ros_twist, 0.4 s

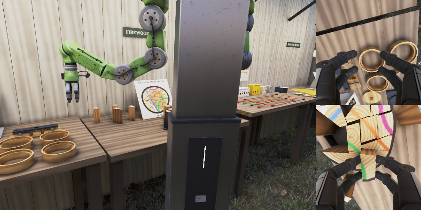R 454 -92 157, 0 1 -100, 99 16 0, 23, tips 19 -19 146, 18 20 146, -18 19 146, -18 -19 146. L 183 608 250, 0 0 -100, -98 -21 0, 43, tips 18 29 147, 18 -30 147, -18 -29 146, -18 30 146. Base. Camera -880 268 484, 96 -10 -25, -10 -100 2

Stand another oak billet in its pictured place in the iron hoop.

right_twist: {linear: {x: 0.001, y: 0.003, z: -0.052}, angular: {x: 0.00, y: 0.00, z: 0.00}}
right_gripper: {position: 0.008}
right_thumb: {thumb_x: 0.000, thumb_y: 0.000, thumb_z: 0.000}
right_index: {index_x: 0.000, index_y: 0.000, index_z: 0.000}
right_middle: {middle_x: 0.000, middle_y: 0.000, middle_z: 0.000}
right_ring: {ring_x: 0.000, ring_y: 0.000, ring_z: 0.000}
left_twist: {linear: {x: 0.000, y: 0.000, z: 0.000}, angular: {x: 0.00, y: 0.00, z: 0.00}}
left_gripper: {position: 0.043}
left_thumb: {thumb_x: 0.000, thumb_y: 0.000, thumb_z: 0.000}
left_index: {index_x: 0.000, index_y: 0.000, index_z: 0.000}
left_middle: {middle_x: 0.000, middle_y: 0.000, middle_z: 0.000}
left_ring: {ring_x: 0.000, ring_y: 0.000, ring_z: 0.000}
cmd_vel: {linear: {x: 0.000, y: 0.000}, angular: {z: 0.000}}
